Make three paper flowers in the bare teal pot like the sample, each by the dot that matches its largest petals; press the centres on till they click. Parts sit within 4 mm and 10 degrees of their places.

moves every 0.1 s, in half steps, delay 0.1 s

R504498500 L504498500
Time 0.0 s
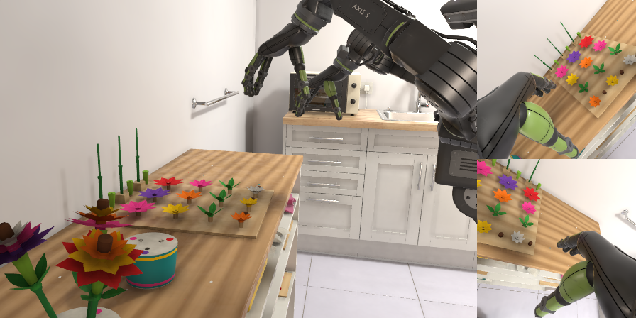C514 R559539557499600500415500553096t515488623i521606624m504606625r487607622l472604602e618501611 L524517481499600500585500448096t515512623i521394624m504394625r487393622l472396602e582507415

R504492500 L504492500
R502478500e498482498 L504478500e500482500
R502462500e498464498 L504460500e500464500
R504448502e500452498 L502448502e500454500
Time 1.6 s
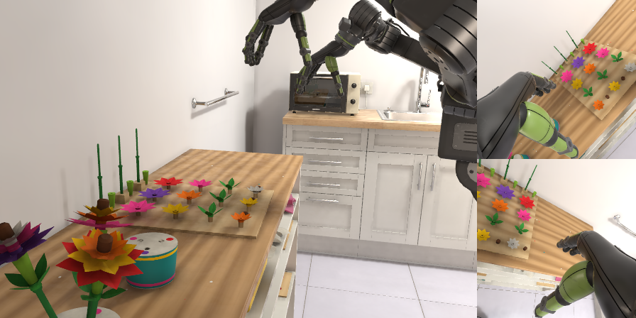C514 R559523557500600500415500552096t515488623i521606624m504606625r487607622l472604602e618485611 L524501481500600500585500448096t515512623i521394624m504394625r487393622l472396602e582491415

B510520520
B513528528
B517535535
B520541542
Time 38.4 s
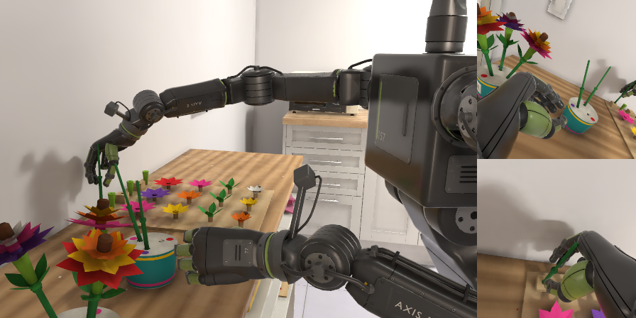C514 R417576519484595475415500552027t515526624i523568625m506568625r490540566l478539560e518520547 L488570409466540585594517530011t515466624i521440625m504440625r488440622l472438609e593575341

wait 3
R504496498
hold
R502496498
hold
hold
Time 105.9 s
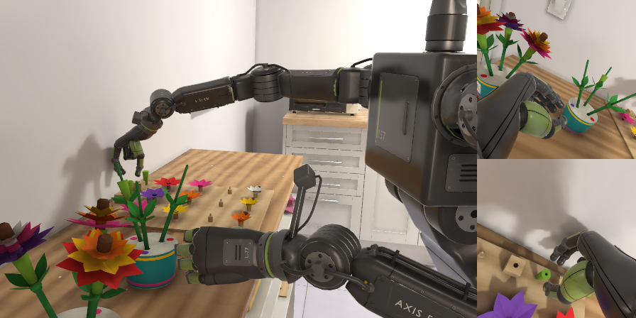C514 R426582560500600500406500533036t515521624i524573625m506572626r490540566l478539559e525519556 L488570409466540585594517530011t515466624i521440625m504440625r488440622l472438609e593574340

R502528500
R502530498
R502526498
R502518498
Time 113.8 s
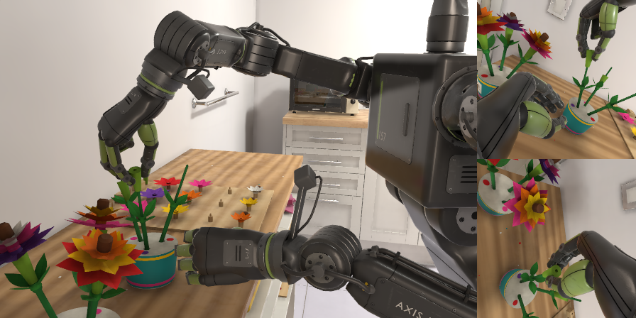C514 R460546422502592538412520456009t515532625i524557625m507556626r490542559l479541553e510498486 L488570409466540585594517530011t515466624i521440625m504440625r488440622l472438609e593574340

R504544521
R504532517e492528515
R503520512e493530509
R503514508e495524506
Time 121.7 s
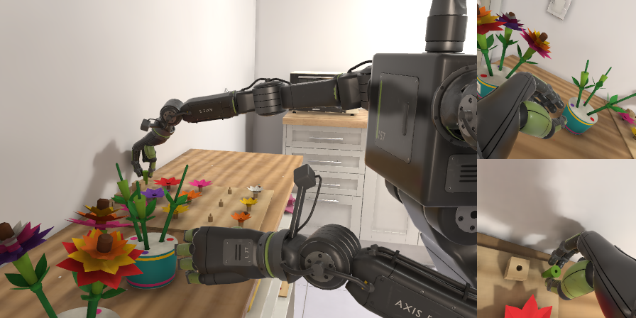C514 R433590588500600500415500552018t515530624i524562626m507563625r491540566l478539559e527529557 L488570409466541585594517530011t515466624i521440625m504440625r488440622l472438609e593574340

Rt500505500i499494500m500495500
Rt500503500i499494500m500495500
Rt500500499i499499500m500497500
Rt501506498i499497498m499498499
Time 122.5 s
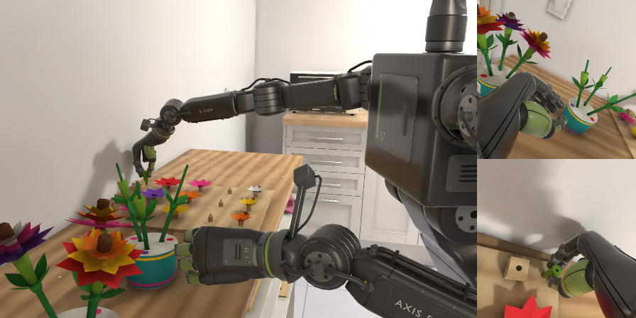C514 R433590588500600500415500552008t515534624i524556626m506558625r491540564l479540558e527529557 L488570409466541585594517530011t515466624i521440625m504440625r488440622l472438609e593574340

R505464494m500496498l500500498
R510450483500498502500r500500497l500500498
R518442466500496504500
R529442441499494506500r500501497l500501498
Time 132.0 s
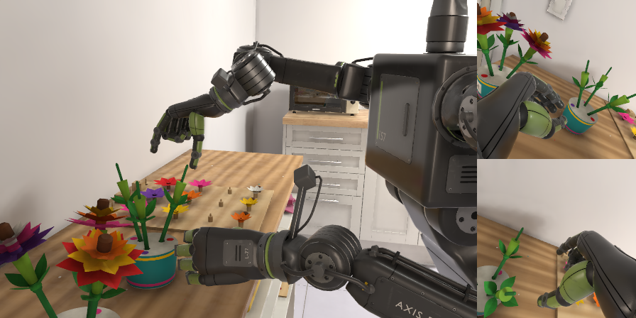C514 R469548469471596494413477543053t515500625i515592626m506544573r490541565l479540559e513506536 L488570409466540585594517530011t515466624i521440625m504440625r488440622l472438609e593574340

R457534576497536490500t500504500i500497500m500500499r500500499l500500499
R457536576497536488500t500506500i500495500m500500497r500500497l501500497
R459538574499536488500
R460540572499534490500t500495499i500506499m500500502r500500502l500500502
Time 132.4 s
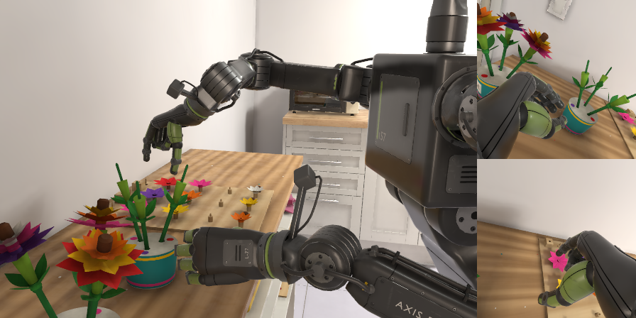C514 R459556485479598498426485565046t515505626i515587626m506544571r490540563l479539557e515510541 L488570409466540585594517530011t515466624i521440625m504440625r488440622l472438609e593574340

R460542572497534492500r500500502l500500502
R460542572497536492500i500507499m500500503r500500502
R462544572497536490500r500500501l500500501
R462544568497536490500
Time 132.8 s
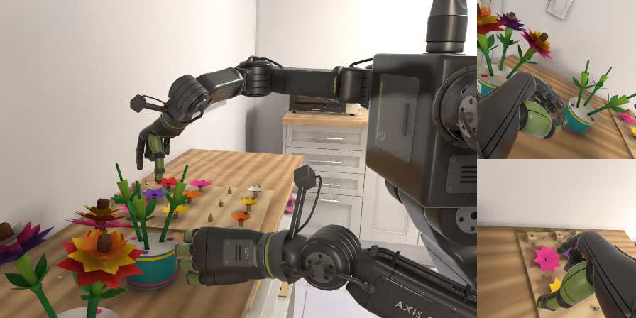C514 R450566501487599501445492583055t515499625i515594625m506544574r490540565l479539559e515515542 L488570409466540585594517530011t515466624i521440625m504440625r488440622l472438609e593574340

R464548566497536490500r500500501
R465552562497534490500
R470552555499532492500
R477548542499526494500
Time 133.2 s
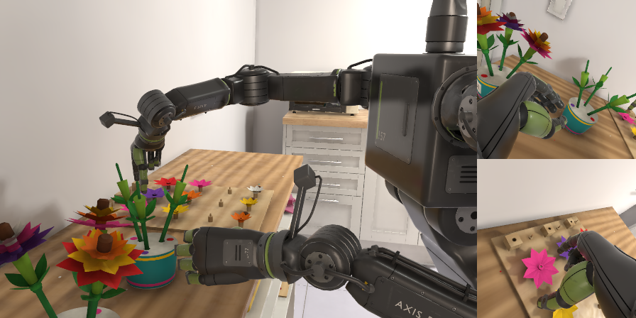C514 R443577515496600501468498595055t515499625i515594625m506544574r490540566l478539560e513520539 L488570409466540585594517530011t515466624i521440625m504440625r488440622l472438609e593574340

R487538529498520496500
R494528515500514496500
R499518506500508498500
hold
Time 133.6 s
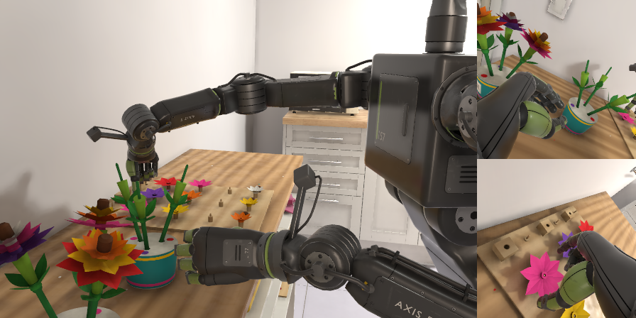C514 R440586520500600500481500598055t515499625i515594625m506544574r490540566l478539560e511524533 L488570409466540585594517530011t515466624i521440625m504440625r488440622l472438609e593574340

hold
hold
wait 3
R500498500
hold
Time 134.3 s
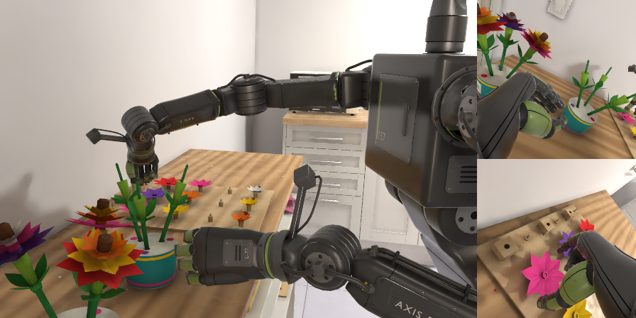C514 R440586520500600500481500598055t515499625i515594625m506544574r490540566l478539560e511525532 L488570409466540585594517530011t515466624i521440625m504440625r488440622l472438609e593574340

hold
hold
R504516500500502500500
R506534501
R506538503
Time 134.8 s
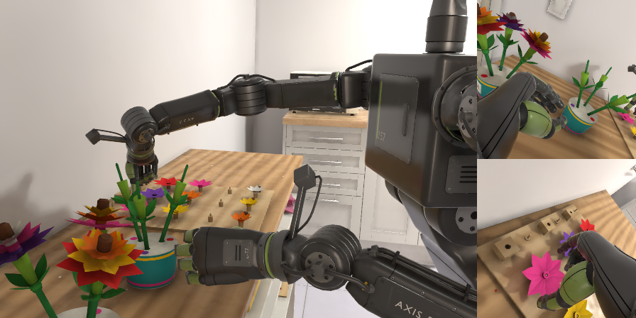C514 R440587520500600500482500598055t515499625i515594625m506544574r490540566l478539560e511526532 L488570409466540585594517530011t515466624i521440625m504440625r488440622l472438609e593574340

R504532502
R504524500
R504518500
hold
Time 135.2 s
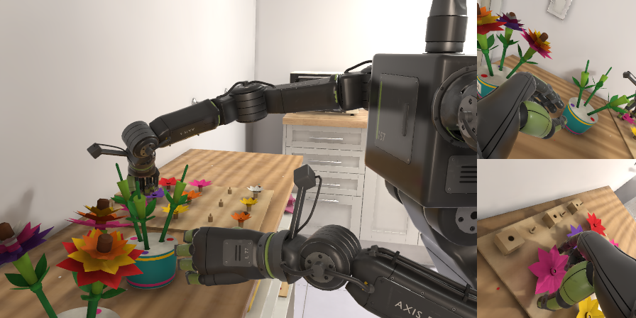C514 R440595520500600500482500598055t515499625i515594625m506544574r490540566l478539560e511529530 L488570409466540585594517530011t515466624i521440625m504440625r488440622l472438609e593574340

hold
R502498500
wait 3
Rt500511500i500487500
hold
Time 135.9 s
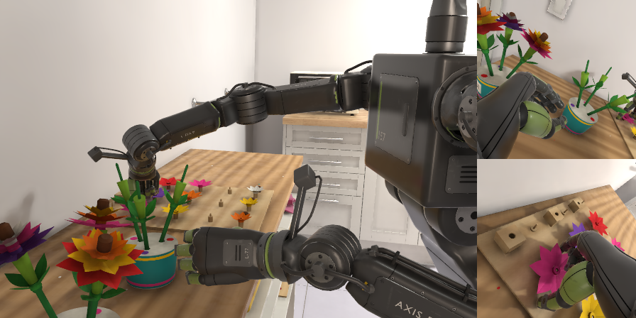C514 R440596520500600500482500598055t515499625i515594625m506544574r490540566l478539560e511530530 L488570409466540585594517530011t515466624i521440625m504440625r488440622l472438609e593574340

Rt500511500i500495500
Rt500503500i500497500
Rt500503500
Rt500501500
R502488500m500500498r500500498l501500499
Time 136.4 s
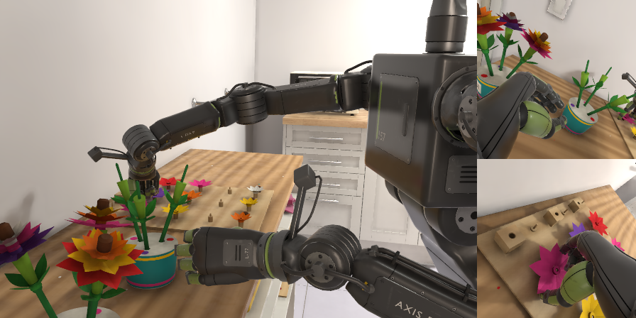C514 R440596520500600500482500598038t515510625i515583625m506544574r490540566l478539560e511530530 L488570409466540585594517530011t515466624i521440625m504440625r488440622l472438609e593574340

R502472500498498500500t500502500i500497500l501500498
R501454490496490498500m500500497r500500498
R503440474494478497500r500501498l500500498
R501432458490470497500
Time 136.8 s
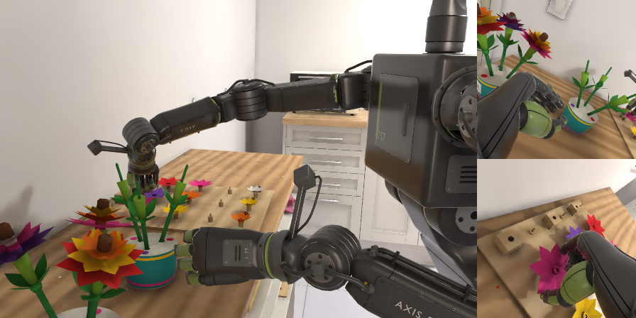C514 R440591519500600499479501598038t515510625i515582625m506544572r490540564l479539558e511527532 L488570409466540585594517530011t515466624i521440625m504440625r488440622l472438609e593574340

R502432448489466495500
R501434440489464495500
R501436438488464497500
R501438436488464497500
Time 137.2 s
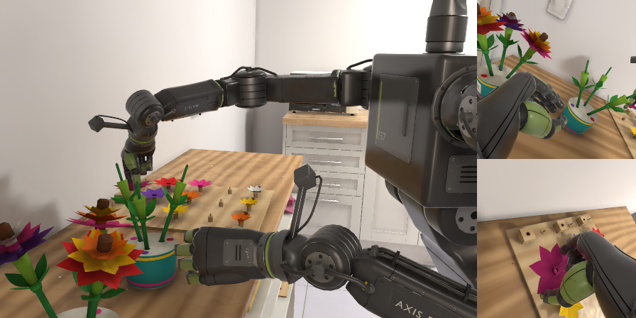C514 R440577508504600492456509590037t515510625i515582625m506544571r490541563l479539557e511520534 L488570409466540585594517530011t515466624i521440625m504440625r488440622l472438609e593574340

R501440436488466497500
R501440434489466495500
R502442432489464495500
R502444432488464497500
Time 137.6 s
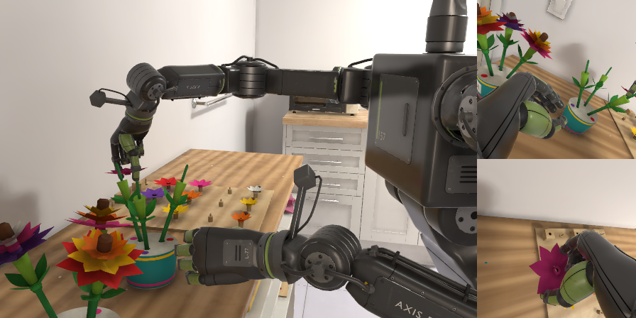C514 R440564493510598486435517574037t515510625i515582625m506544571r490541563l479539557e511514532 L488570409466540585594517530011t515466624i521440625m504440625r488440622l472438609e593574340

R502446430488464497500
R504448428488464497500
R504448428488466497500
R504452426488466497500
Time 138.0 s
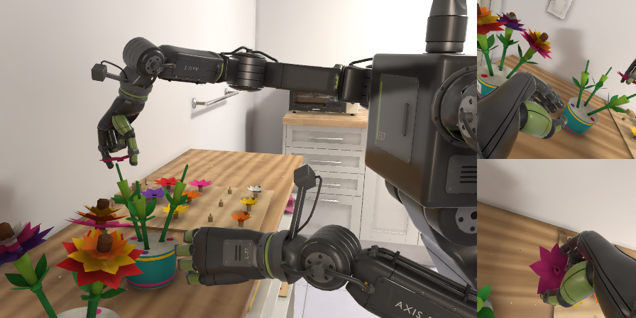C514 R440553478518597482418525552037t515510625i515582625m506544571r490541563l479539557e509509526 L488570409466540585594517530011t515466624i521440625m504440625r488440622l472438609e593574340

R507458424488464497500
R508468428488468497500
R511482437490474497500
R511496453492478497500
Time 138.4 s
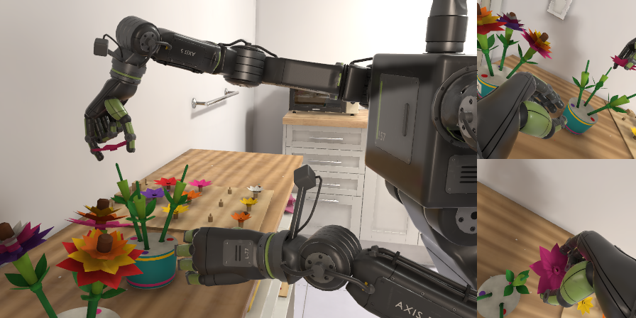C514 R442544461525595480409530528037t515510625i515582625m506544571r490541563l479539557e507506517 L488570409466540585594517530011t515466624i521440625m504440625r488440622l472438609e593574340

R511508473494484497500
R509512491496492500500
R506506499
hold
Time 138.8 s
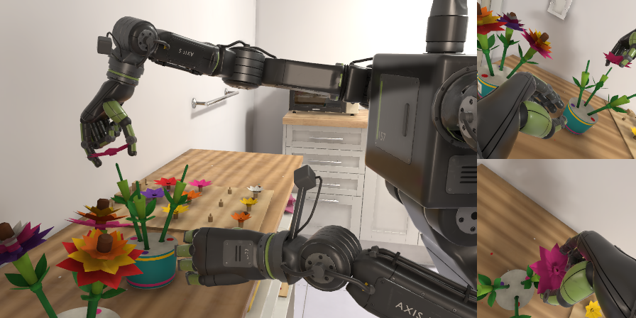C514 R444545454530593479407533515037t515510625i515582625m506544571r490541563l479539557e507508514 L488570409466540585594517530011t515466624i521440625m504440625r488440622l472438609e593574340

hold
R502498502
R504502500
R506508499
R508512499502500500500
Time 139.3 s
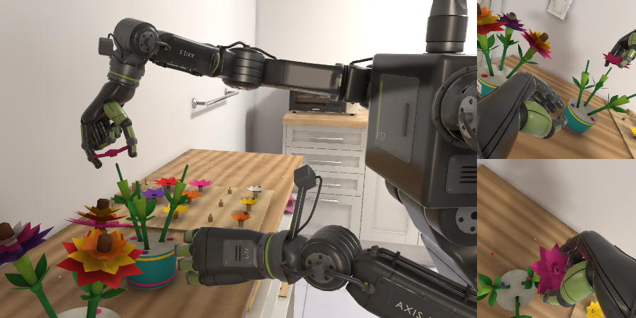C514 R444546453529593479407533515037t515510625i515582625m506544571r490541563l479539557e507508514 L488570409466540585594517530011t515466624i521440625m504440625r488440622l472438609e593574340

R506510501
R506506501
R506506501
R506508501
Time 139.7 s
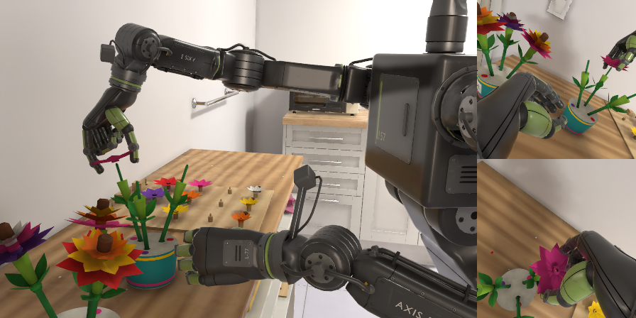C514 R445548453529594480407532515037t515510625i515582625m506544571r490541563l479539557e507509514 L488570409466540585594517530011t515466624i521440625m504440625r488440622l472438609e593574340

R506512499
R508516497
R511522495
R513524495
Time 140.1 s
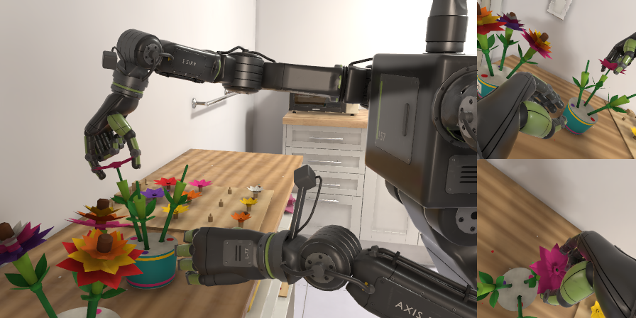C514 R446551452529594480407532515037t515510625i515582625m506544571r490541563l479539557e507511515 L488570409466540585594517530011t515466624i521440625m504440625r488440622l472438609e593574340

R510520497
R506512501
R504504502
hold
